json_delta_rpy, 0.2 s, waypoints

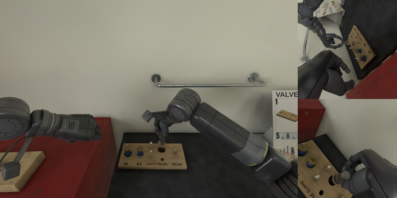R 581 33 111, 0 0 -100, 89 46 0, 16, tips 15 30 124, 24 61 126, 6 61 125, -10 43 56, -22 41 51. L 470 264 167, 56 12 -82, -21 98 0, 9, tips 15 -30 124, 15 -64 126, 7 -44 74, -10 -40 66, -21 -39 60. Base. Head 9 20. Camera 165 16 502, 87 14 -48, 15 -99 -2

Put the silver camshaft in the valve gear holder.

{"right": {"position": {"x": 0.3, "y": -2.0, "z": -8.0}, "rotation": {"roll": -0.2, "pitch": 0.0, "yaw": -0.1}, "grip": 0.02, "thumb": {"thumb_x": 1.1, "thumb_y": 15.0, "thumb_z": -4.2}, "index": {"index_x": -1.3, "index_y": -8.1, "index_z": -2.5}, "middle": {"middle_x": -0.3, "middle_y": -6.2, "middle_z": -2.8}, "ring": {"ring_x": -0.2, "ring_y": -0.2, "ring_z": -0.1}, "little": {"little_x": 0.5, "little_y": 0.1, "little_z": 0.3}}, "left": {"position": {"x": 0.1, "y": -0.8, "z": 0.1}, "rotation": {"roll": -0.4, "pitch": -0.1, "yaw": 0.5}, "grip": 0.09, "thumb": {"thumb_x": 0.0, "thumb_y": 0.2, "thumb_z": 0.0}, "index": {"index_x": 0.5, "index_y": -0.4, "index_z": -0.7}, "middle": {"middle_x": 0.0, "middle_y": 0.1, "middle_z": 0.0}, "ring": {"ring_x": 0.0, "ring_y": 0.0, "ring_z": 0.1}, "little": {"little_x": 0.5, "little_y": -0.1, "little_z": 0.1}}, "head": {"pan": 0.4, "tilt": 0.2}}
